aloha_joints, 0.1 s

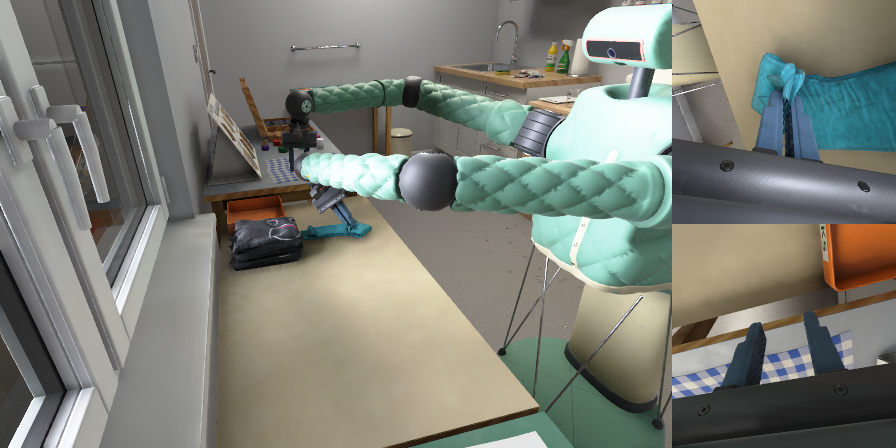R joints 115 71 -110 98 95 -87 -64, 758 -570 143, 9 0 -100, 100 -1 9, 36. L joints 95 -14 -104 63 125 -109 128, 651 -318 36, -49 39 -78, 61 -49 -62, 5. Torso joints 443. Base. Camera 937 738 577, -20 -87 -45, -97 24 -4
[1.662, -0.252, -1.822, 1.095, 2.174, -1.903, 2.240, 0.04, 2.003, 1.244, -1.926, 1.708, 1.665, -1.524, -1.122, 0.33, 0.443, 0.000, 0.000, 0.000]

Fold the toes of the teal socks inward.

[1.660, -0.257, -1.824, 1.087, 2.177, -1.910, 2.240, 0.02, 2.003, 1.244, -1.926, 1.708, 1.665, -1.524, -1.122, 0.33, 0.443, 0.000, 0.000, 0.000]
